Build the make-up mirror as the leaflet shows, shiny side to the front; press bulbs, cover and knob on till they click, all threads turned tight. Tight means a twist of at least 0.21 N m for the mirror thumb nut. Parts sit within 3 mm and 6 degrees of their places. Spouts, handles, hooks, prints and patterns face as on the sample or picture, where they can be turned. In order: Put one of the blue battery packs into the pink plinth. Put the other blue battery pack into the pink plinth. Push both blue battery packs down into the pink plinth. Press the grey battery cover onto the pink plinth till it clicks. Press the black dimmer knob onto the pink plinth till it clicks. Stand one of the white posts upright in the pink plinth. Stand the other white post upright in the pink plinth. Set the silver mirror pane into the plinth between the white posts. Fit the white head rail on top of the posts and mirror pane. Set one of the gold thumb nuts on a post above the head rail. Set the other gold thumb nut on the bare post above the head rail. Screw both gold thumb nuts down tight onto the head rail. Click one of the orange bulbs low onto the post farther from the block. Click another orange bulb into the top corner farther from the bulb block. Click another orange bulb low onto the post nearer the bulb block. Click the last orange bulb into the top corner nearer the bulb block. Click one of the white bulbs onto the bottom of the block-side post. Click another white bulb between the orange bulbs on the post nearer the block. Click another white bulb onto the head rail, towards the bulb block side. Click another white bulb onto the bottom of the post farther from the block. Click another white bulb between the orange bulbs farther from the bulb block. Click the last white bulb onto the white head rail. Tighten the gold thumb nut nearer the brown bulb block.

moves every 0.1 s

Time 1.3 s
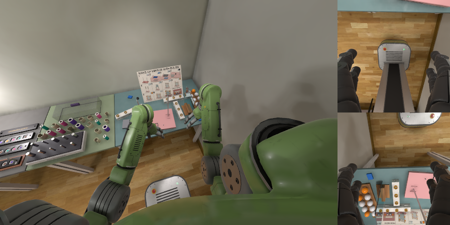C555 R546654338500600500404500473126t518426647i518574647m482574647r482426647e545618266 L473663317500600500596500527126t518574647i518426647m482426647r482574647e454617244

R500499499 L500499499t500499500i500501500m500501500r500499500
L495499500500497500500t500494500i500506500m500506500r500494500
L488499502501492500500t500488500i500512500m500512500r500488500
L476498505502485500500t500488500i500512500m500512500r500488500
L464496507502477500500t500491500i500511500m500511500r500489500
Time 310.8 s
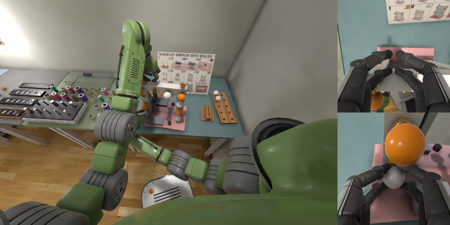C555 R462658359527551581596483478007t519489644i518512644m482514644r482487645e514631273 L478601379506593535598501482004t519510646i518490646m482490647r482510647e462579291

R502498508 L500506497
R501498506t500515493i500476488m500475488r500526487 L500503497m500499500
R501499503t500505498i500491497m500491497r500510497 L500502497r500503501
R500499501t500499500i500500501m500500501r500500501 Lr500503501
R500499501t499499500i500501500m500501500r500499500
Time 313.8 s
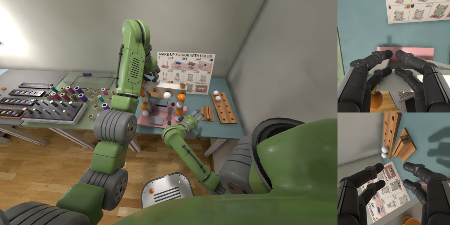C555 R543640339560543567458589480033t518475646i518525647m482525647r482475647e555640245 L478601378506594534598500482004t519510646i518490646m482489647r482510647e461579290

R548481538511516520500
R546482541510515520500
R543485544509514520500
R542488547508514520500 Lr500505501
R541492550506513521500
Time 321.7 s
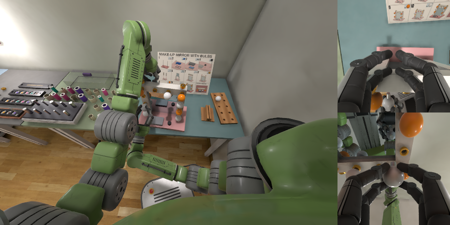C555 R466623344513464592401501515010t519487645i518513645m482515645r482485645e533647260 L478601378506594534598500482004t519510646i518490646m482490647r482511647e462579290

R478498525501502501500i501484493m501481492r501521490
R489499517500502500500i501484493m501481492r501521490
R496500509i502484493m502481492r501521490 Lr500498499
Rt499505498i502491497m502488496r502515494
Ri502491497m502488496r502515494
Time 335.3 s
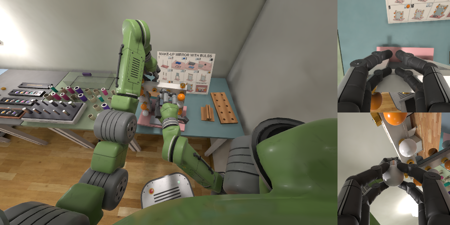C555 R493596338481509598461591484011t519486645i518513645m482513645r482485645e558639250 L478600378506594534598500482004t519510646i518490646m482489647r482510647e461579290

R460533512519489488500
R472528518516493493500
R485519518510496496500i501482492m501481491r501521490
R494510514506498498500i501482492m501481491r501521490
R497504507i501482492m501481491r501521490 Lr500500499
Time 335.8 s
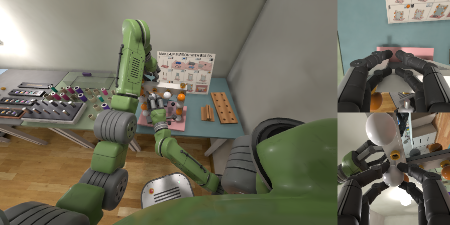C555 R481607346471489595474597504011t519486645i518514645m482513645r482485645e559643247 L478601378506594534598500482004t519510646i518490646m482489646r482510647e461579290

R498501502i501482492m501481491r501521490
Ri501482492m501481491r501521490 Lm500500501
Ri501482492m501482491r501521490
Ri501482492m501482491r501521490
Ri501482492m501482491r501521490
Ri501482492m501481492r501521490 Lr500499500
Ri501482492m501481492r501521490
Ri501482492m501482492r501521490
Ri501482492m501481491r501521490 Lr500499500
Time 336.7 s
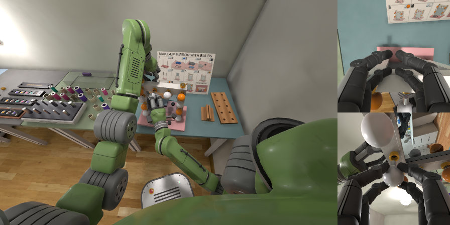C555 R480608347471488595474597504011t519486645i518514645m482514645r482486645e558643247 L478600378506594534598500482004t519510646i518490646m482490647r482511646e461579290

R499500498i501482492m501481491r501521490
Ri501482492m501481491r501521490
Ri502482492m502481491r501521490 Lr500499500
Ri502482492m502481491r502521490
Ri502482492m502481492r502521490
Ri502482492m502481492r502521490
R499500500501499500500i502482492m502481492r502521490
R500500503501497500500i502482492m502481491r502521490
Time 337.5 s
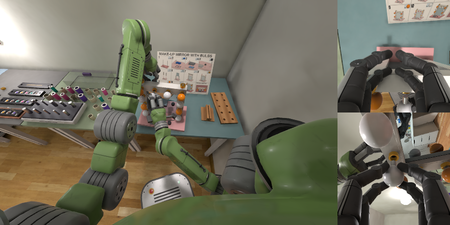C555 R480608348470488595474597504011t519486645i518514645m482514645r482486645e558643247 L478600378506594534598500482004t519510646i518490646m482490647r482511647e461579290

R501500506501496499500i502482492m502481491r502521490
R501499507i502482492m502481491r502521490
R501499506501499500500i502482492m502481491r502521490
R500499505i502482492m502481492r502521490 Lm500500499
R500499503i502482492m502481492r502521490
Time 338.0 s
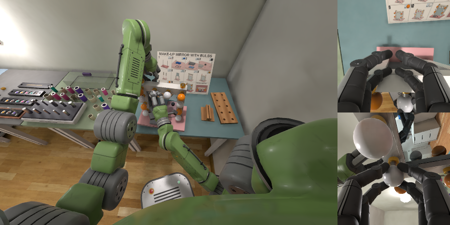C555 R481608352466487593475597504011t519486645i518514645m482514645r482486645e557643246 L478600378506594534598500482004t519510646i518490646m482490647r482510647e461579290

Ri502482492m502481492r502521490
Ri502482492m502481491r502521490
Ri502482492m502481491r502521490
Ri502482492m502481491r502521490
R499499499t498519490i502473486m502472485r502530483 L499502496
R500499502t498522488i502469482m502468482r502534480 L499505495
R500499504i502468482m502468481r502534480 L499507495m500500501
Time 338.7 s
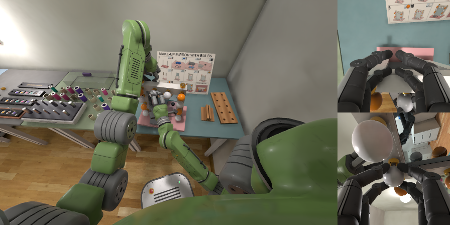C555 R481608353466487593474597504010t519487645i518513645m482514645r482486645e556643246 L478601378506594535598500482004t519510646i518490646m482490646r482510646e461579290

R501499506i502469482m502467481r502533480
R501499508i502469482m502467481r502533480
R501500510t500520490i500468482m500467481r500532482
R502499510 Lr500500501
R502499510 Lm500499500r500499500
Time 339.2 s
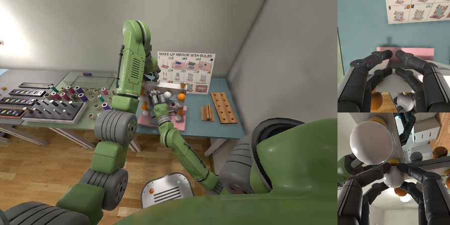C555 R481608355465487593475597504007t520490644i518512644m482513645r482486644e556643247 L478601379506593535598500482004t519510646i518490646m482490647r482511647e462579291

L499507495r500499500
hold
hold
R501499504t499515492i500473485m500471484r500529485 L499504496
R500498500500501500500t499503498i500487495m500486494r500514495 L499501497m500498500r500499499
R500498500t499490502i500506501m500505501r500496501 L500500497
